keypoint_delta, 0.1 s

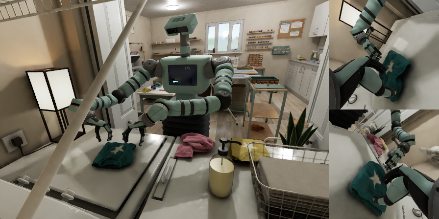R -309 383 665, 14 95 -29, 94 -22 -26, 44, tips 12 11 104, 18 68 105, 4 68 105. L -163 385 629, -25 95 -20, 95 20 -24, 54, tips 13 -6 105, 18 -72 105, 4 -72 105. Base. Camera 470, -2 35 94, 100 6 0

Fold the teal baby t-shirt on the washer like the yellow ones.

R500501501503500498495502502t500501500i500499500m500499500 L497502502495499502506502498t500494500i500503500m500502500 B500500500
